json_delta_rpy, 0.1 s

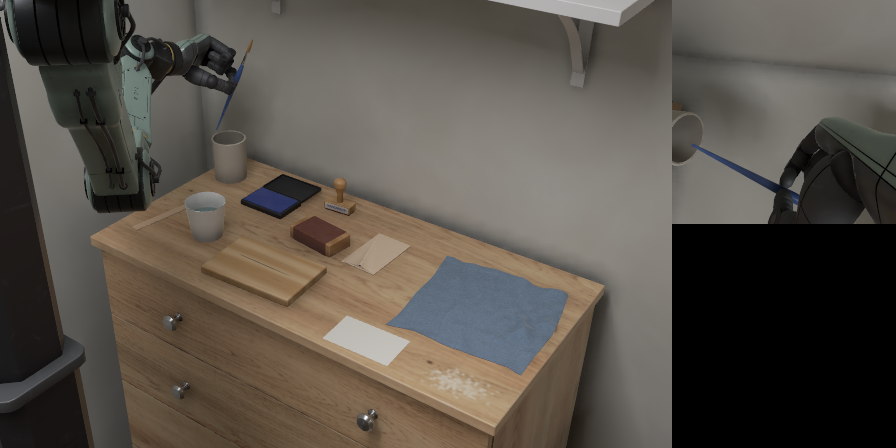R 721 323 242, 61 -61 -50, 76 63 17, 0, tips 22 42 129, 25 65 131, 8 54 76, -14 52 67. Camera -540 -822 936, 70 49 -52, 58 -81 1

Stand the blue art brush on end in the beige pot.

{"arm": {"position": {"x": 9.4, "y": 1.6, "z": -3.1}, "rotation": {"roll": -1.9, "pitch": -1.0, "yaw": 0.9}}}
